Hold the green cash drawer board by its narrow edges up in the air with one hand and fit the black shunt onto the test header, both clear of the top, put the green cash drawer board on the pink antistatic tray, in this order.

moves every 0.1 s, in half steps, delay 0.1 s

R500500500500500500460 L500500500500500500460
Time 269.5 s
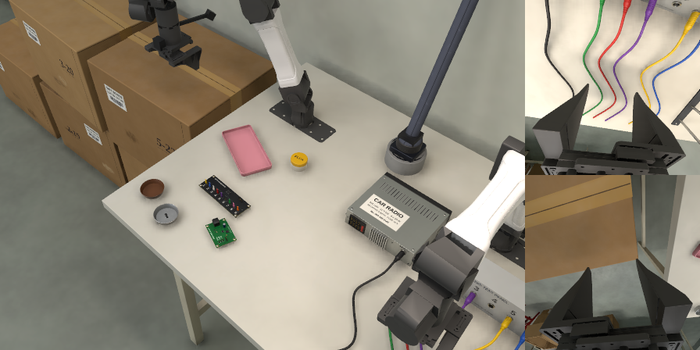C548 R442723562500600501571500430075 L572723364500600502573501431075

R496498485500510502460 L483496507498496510460
R492494460501526506460 L455492517498490524460
R489494429501542508476 L424486532498482538463
R488498397500552510500 L399476547498476552500
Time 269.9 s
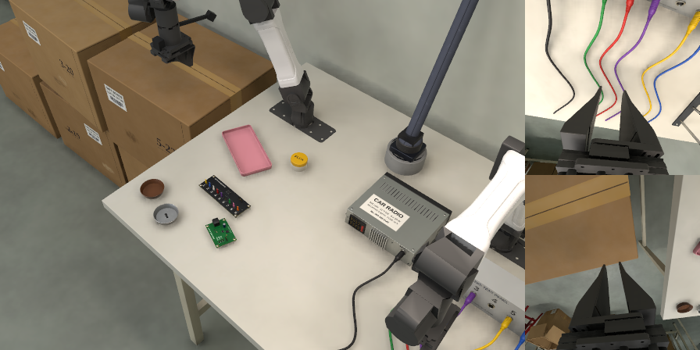C548 R442723560500600501568500427014 L571724365497600502574503433031

R489502377500562510500 L379466558496474560500
R493502365502568511500 L371462560495472566500
R494508363503572509500 L367462562497472568500
R494520363503574505500 L367462562499470569500
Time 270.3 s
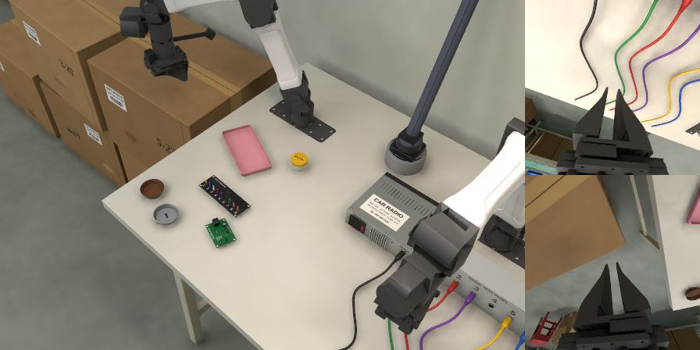C548 R441724542499600501551501414013 L557721373475597498577519439016

R493522365504574503500 L367464562499470569500
R487518364503574505500 L365462559499470569500
R485516364503574505500 L368458554497470570500
R483518366503572505500 L369454546495468570500
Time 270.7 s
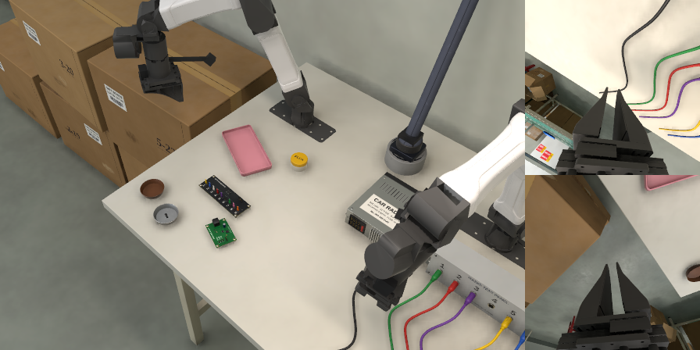C548 R440726522497600502525502403013 L542720383452587493576538448016

R485514368503572507500 L374448541495466570500
R490510371505572505500 L376442539495466570500
R494510373506572503500 L379452537495464568500
R492512371506570501500 L379470537498466564500
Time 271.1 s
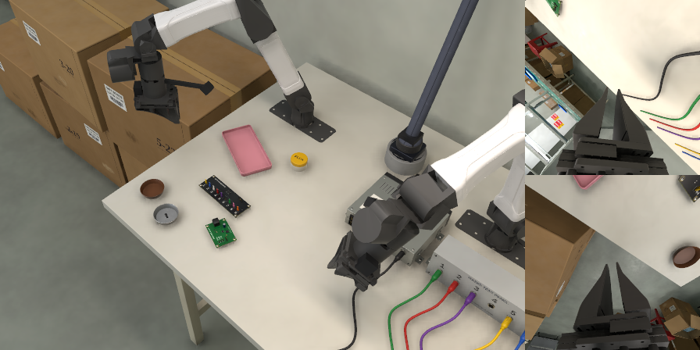C548 R440727504497600503501503400013 L529718391435574487571554454016

R494516373506570501500 L382476540500466563500
R494518375506570501500 L386470542500466565500
R493520377506570501500 L388466543500466565500
R491518377508568503500 L393468546500466565500
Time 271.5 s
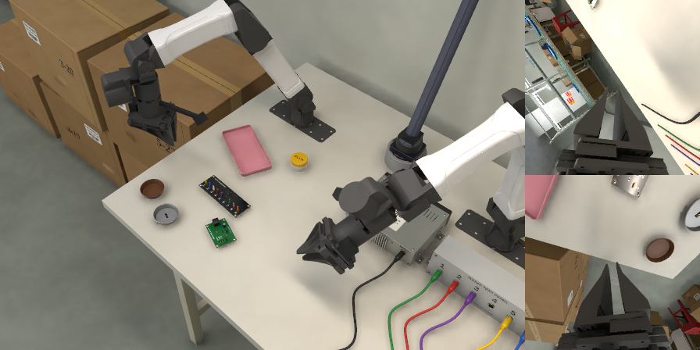C548 R440729483496600505471503404013 L512716400419553477558572461016

R490520383506568503500 L396462542502466565500
R491524391506568503500 L396452540501466567500
R493532406506568503500 L401448539501466567500
R493540420506568503500 L405450539501466567500
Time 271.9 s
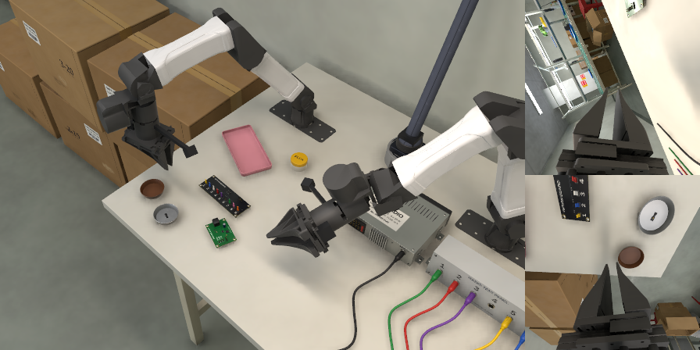C548 R438730464495600506447502415013 L498715409411531467542584466016

R487546427505566505500 L406452544501468567500
R483550428503564507500 L405450550501470567500
R482548434503558507500 L411452549502472563500
R488544445505550505500 L424460543500476553500
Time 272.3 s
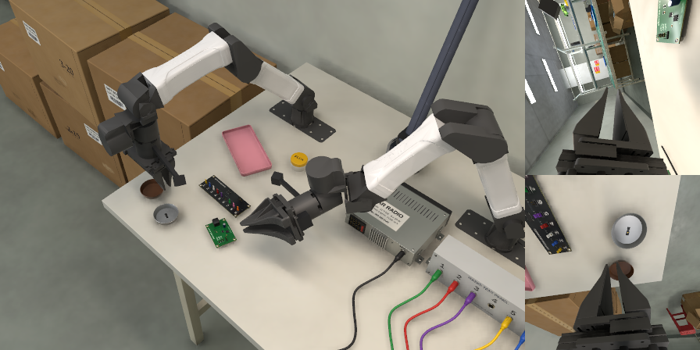C548 R438735453495600508426501432013 L485715418410510457525591468016

R495538457506542503500 L440470533499480542500
R497532467506532501500 L456480523499484532500
R499526480 L469488515
R500520490504512501500 L483494507
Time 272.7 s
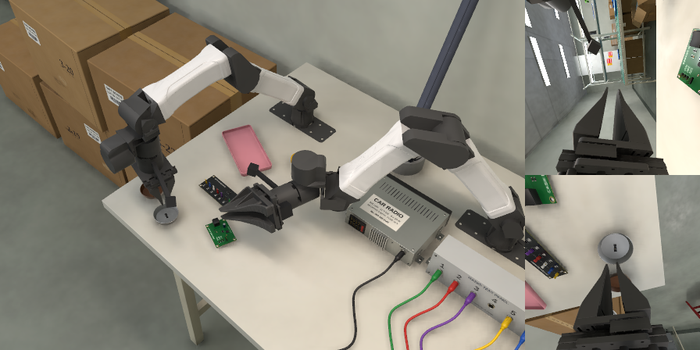C548 R438740446495599509416501446013 L475713425413494452511594469016

L489496502499494508500
hold
hold
hold
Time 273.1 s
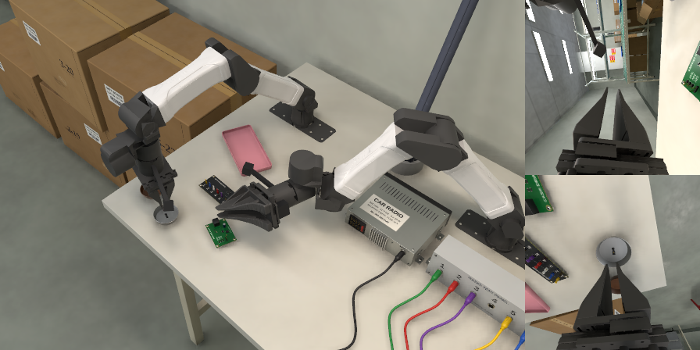C548 R437740445495599509414500449013 L474712425414491450508595469016

R502514502504500499500
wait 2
R497522495502506500500
R493532491502512502500
R497540483498516500500
R501548480496516497500
R507552483
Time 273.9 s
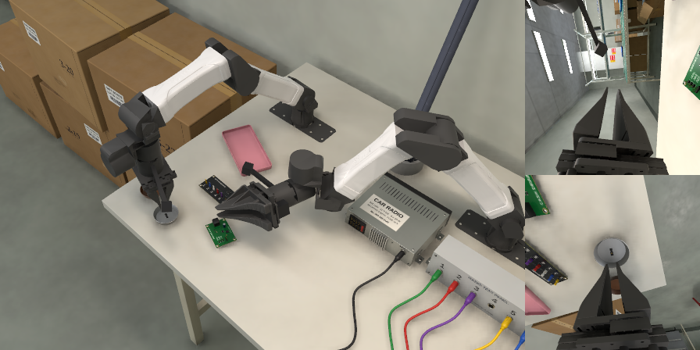C548 R437741444494599509412499452013 L474712425414491450508595469016

R510552485
R512548490
R511542492501502496500
R507530493501502496500
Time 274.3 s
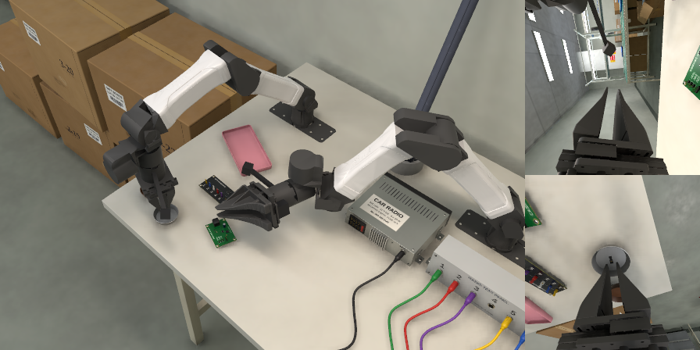C548 R437746444495600509410500456013 L474712425414491450508595469016

hold
R505520493
hold
hold
R505520493501502496486
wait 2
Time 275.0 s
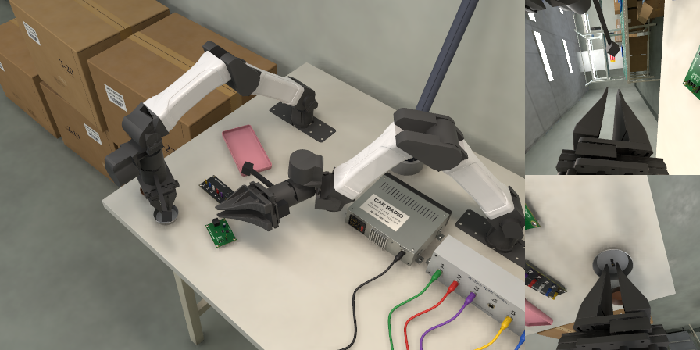C548 R438747444496600509410500456009 L474712425414491450508595469016

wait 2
R505520493501500496500
R507502495498500498500
R511468498496500499500
R521440495490496500500
R536418492484492499500
R553394484474486500500 L493508507498498500500
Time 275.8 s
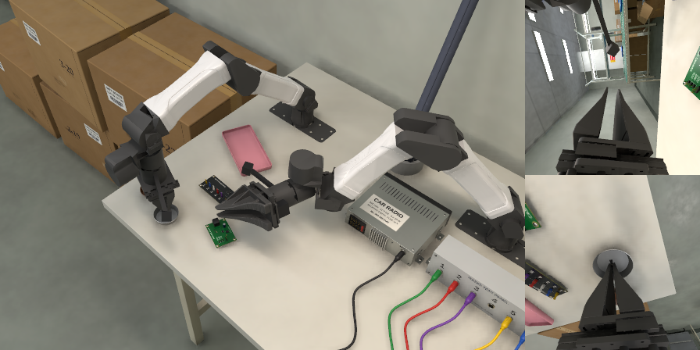C548 R438746444496600508410500456004 L474712425414491450508595469016

R571380475464482500500 L485518518499498496500
R588380470458478499500 L479526527
R600390468456476497500 L472530538
R602402468458476495500 L471536540
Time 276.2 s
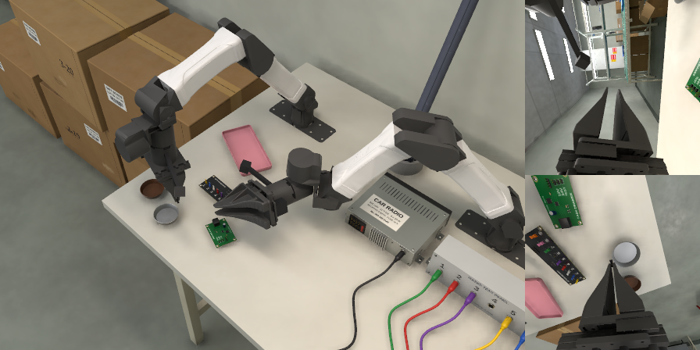C548 R447731443497600495413495451004 L473711427414490449507595469016

R594414472464478496500 L474538536
R577428476470482497500 L482534525
R558442481476486498500 L488528514497498493500
R541456486482490499500 L491524505
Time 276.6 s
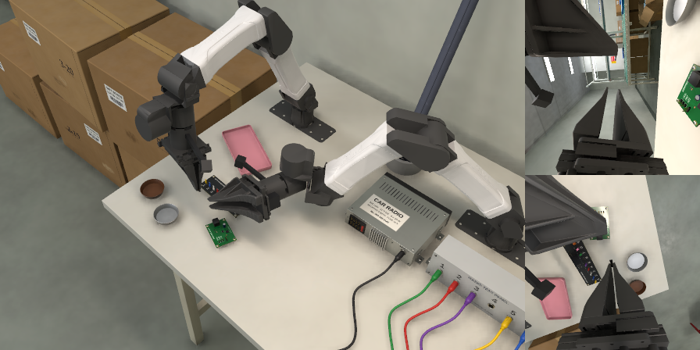C548 R460720441500598481417489445004 L469713432414490450507595469016

R526470492488494500500
R515480494
hold
hold
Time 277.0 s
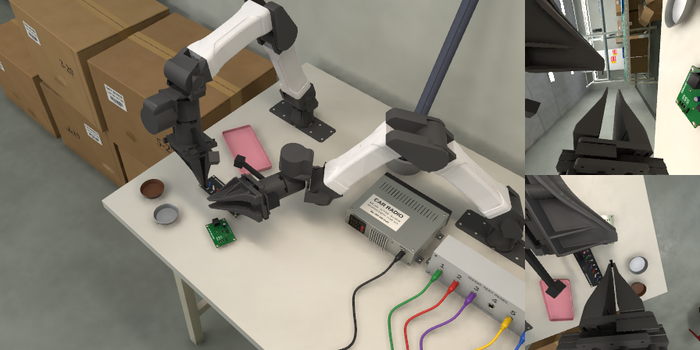C548 R463717440501597477418488444004 L469713432414490450507595469016

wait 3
L496508512498498500500
L497496522499496506500
L494490536499496508500
L493488545500498510500
L490492547
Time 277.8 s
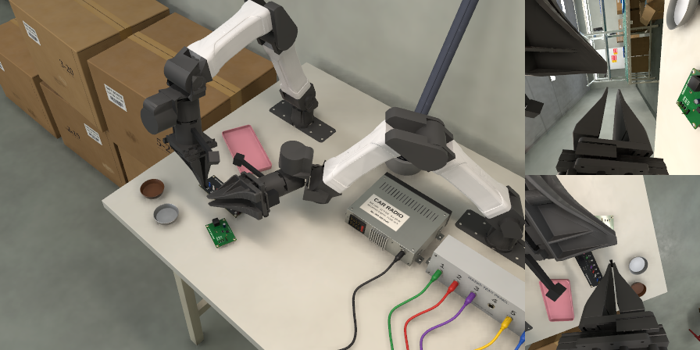C548 R463717440501597477418488444004 L469712434415489449506595469016

L490500539
L488514524498498500500
L487524516497498495500
hold
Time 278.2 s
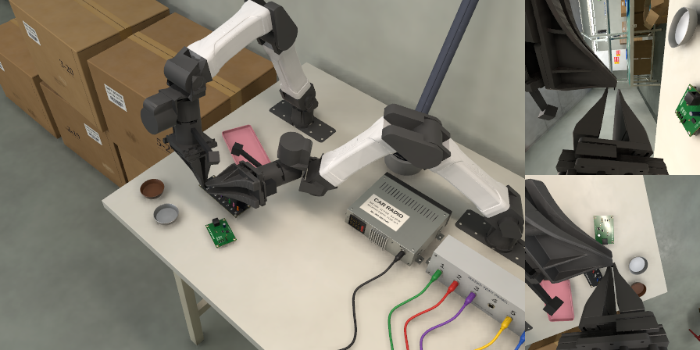C548 R463717440501597477418488444004 L468710440414486450503595469016

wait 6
L497524504497498495500
L499524504498498498500
L501524504
L501524504498498498484
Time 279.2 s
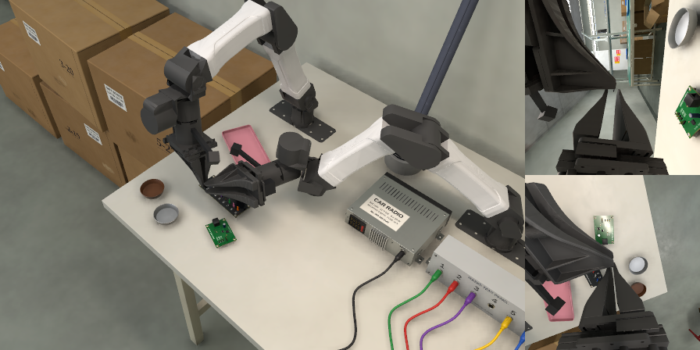C548 R463717440501597477418488444004 L467711441415486450503595469016

hold
hold
hold
hold
hold
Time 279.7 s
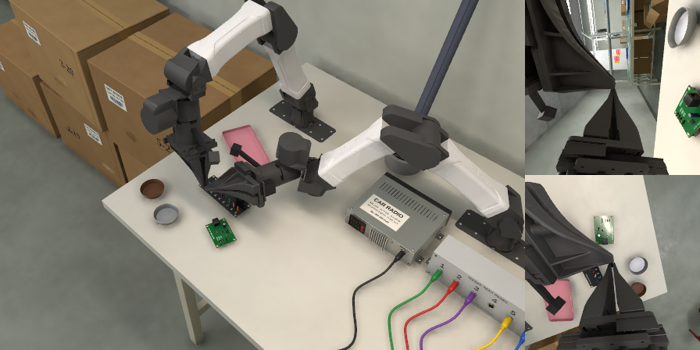C548 R463717440501597477418488444004 L467711440415486450503595469000

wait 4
R500500500500500500500
hold
hold
hold
R500500500500500500511
hold
hold
hold
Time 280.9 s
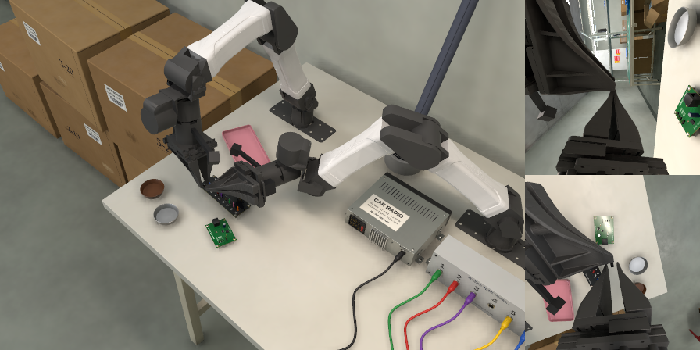C548 R463717440501597477418488444015 L467711440415486450503595469000

R502496502
R503490509498498500500
R502482514496498499500 L509510508498500500500
R497478518496498501500 L530482513495504505500
R495474519496498501525 L546462517488510510500
R495474519 L550456514476520510500
R497474516494498501540 L541432513467530515500
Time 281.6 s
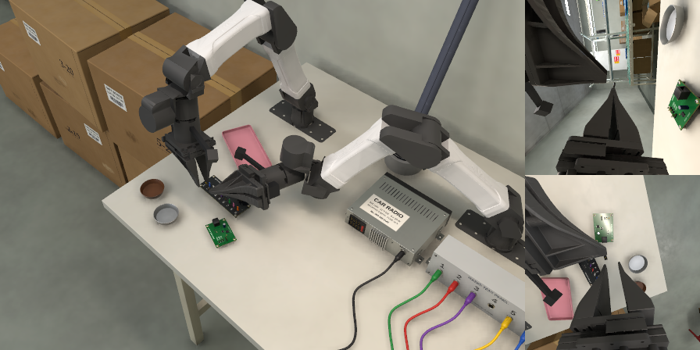C548 R462717442501597477418488444031 L471714441414487451505594466000

R498474510494500501533 L531414507460538520500
R502482500492500499500 L526414504456542519500
R511506483493502493500 L527426498453542517500
R522530467492504487500 L526442500449544512500
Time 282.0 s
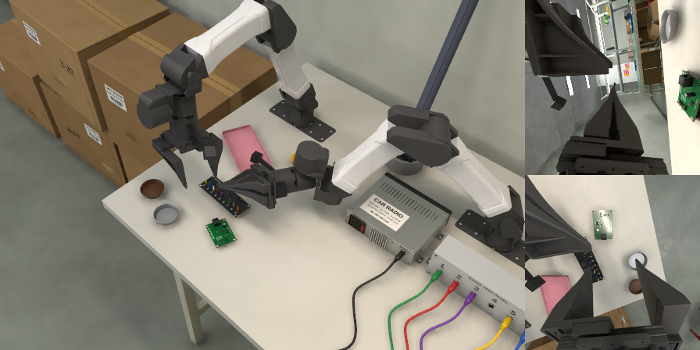C548 R461716443501597476418488445073 L475710441408478467497587451000

R526550452491508482500 L529452509447544512500
R532570438489510478500 L530458515446546510500
R538588427488512474500 L532466515446548506500
R538598427488514472500 L532470513447548504500
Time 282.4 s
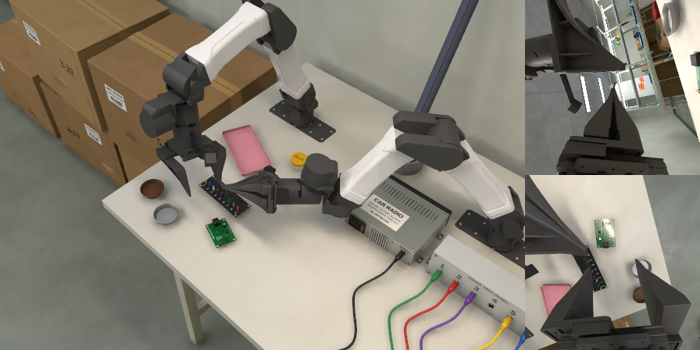C548 R464721438507596473416491447073 L477708439404474489487575435000

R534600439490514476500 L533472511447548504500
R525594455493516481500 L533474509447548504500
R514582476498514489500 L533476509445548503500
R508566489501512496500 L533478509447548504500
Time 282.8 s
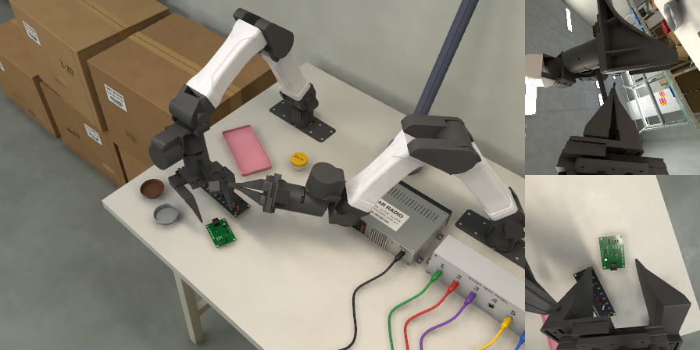C548 R470735432516594471413500451073 L481704438405472513473559424000

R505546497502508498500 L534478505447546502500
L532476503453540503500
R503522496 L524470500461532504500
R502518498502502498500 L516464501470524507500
